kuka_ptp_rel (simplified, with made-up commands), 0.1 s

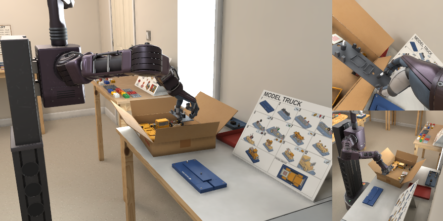R joints 111 58 -124 123 51 -60 83, 490 -208 179, 1 0 -100, 100 -9 1, 42, tips 13 9 105, 19 63 105, 5 63 105, -9 36 47, -19 35 43. Torso joints 682. Base. Camera -110 -1347 575, 39 88 -28, 91 -41 -1

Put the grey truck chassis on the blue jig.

PTP_REL {A1 0.62, A2 4.48, A3 0.30, A4 -0.74, A5 1.77, A6 1.48, A7 -6.54}
GRIP(27.0)
